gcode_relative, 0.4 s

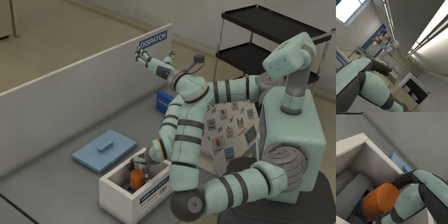R 486 3 973, 1 -1 -100, 79 -61 1, 68, tips 13 -1 105, 18 80 105, 3 79 105. L 444 65 1507, 23 -97 8, -97 -24 -9, 81, tips 13 10 103, 18 -89 104, 3 -89 105. Base. Camera 300 1197 2036, 7 -84 -54, -99 -13 7

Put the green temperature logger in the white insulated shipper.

T1 G91 G1 X0.2 Y0.0 Z14.5 A0.0 B0.0 C0.0 S68.4
